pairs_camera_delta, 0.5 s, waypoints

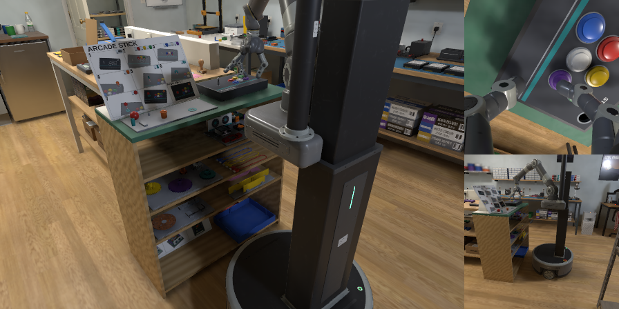R 96 -400 1485, 0 87 50, -94 -16 29, 41, tips 0 -34 176, 30 125 157, 0 30 176, -30 124 157. Base. Camera 1335, -2 -87 -49

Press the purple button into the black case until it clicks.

position x=-3 y=+0 z=-7 rotation rx=-0.6 ry=+0.5 rz=-0.6 grip=-3 thumb thumb_x=+0 thumb_y=+3 thumb_z=+0 index index_x=+0 index_y=-1 index_z=+0 middle middle_x=+0 middle_y=-1 middle_z=+2 ring ring_x=+0 ring_y=+0 ring_z=+0 | base forward=+0 left=+0 turn_left=+0.0
